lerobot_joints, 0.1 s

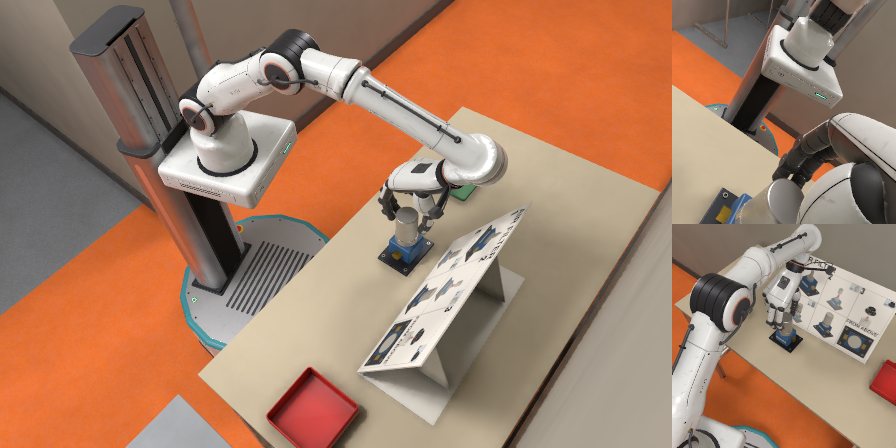R joints 9 48 61 -47 138 137, 607 -84 138, -1 -2 -100, -95 32 1, 57, tips 22 27 177, 33 106 178, 8 105 178, -14 57 94, -30 56 85. Torso joints 546. Base. Camera 809 -790 1103, -29 53 -80, 92 38 -9
{"j1.pos": 8.5, "j2.pos": 47.8, "j3.pos": 61.1, "j4.pos": -47.5, "j5.pos": 138.4, "j6.pos": 137.4, "grip.pos": 42, "thumb_x.pos": 21.6, "thumb_y.pos": 27.0, "thumb_z.pos": 176.7, "index_x.pos": 33.4, "index_y.pos": 105.5, "index_z.pos": 178.1, "middle_x.pos": 8.5, "middle_y.pos": 105.4, "middle_z.pos": 178.1, "ring_x.pos": -13.7, "ring_y.pos": 56.9, "ring_z.pos": 93.7, "little_x.pos": -30.1, "little_y.pos": 55.5, "little_z.pos": 84.7, "t1.pos": 546.1, "forward.pos": 0.0, "left.pos": 0.0, "turn_left.pos": 0.0}

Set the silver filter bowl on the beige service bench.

{"j1.pos": 13.6, "j2.pos": 45.8, "j3.pos": 64.4, "j4.pos": -29.8, "j5.pos": 129.8, "j6.pos": 160.2, "grip.pos": 41, "thumb_x.pos": 21.5, "thumb_y.pos": 28.6, "thumb_z.pos": 176.7, "index_x.pos": 33.4, "index_y.pos": 104.0, "index_z.pos": 178.1, "middle_x.pos": 8.5, "middle_y.pos": 103.8, "middle_z.pos": 178.1, "ring_x.pos": -13.8, "ring_y.pos": 57.0, "ring_z.pos": 93.8, "little_x.pos": -29.5, "little_y.pos": 55.1, "little_z.pos": 84.9, "t1.pos": 546.1, "forward.pos": 0.0, "left.pos": 0.0, "turn_left.pos": 0.0}
